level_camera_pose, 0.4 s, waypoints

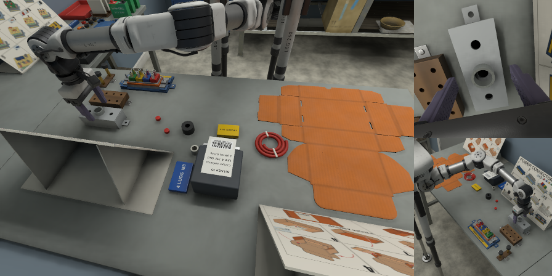R -408 457 477, 1 100 0, -20 0 -98, 74. Base. Camera 524, -6 81 59, 100 7 0
R398614369501600500480500402074 B500500500

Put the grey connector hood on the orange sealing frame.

R398621369500600501480501402074
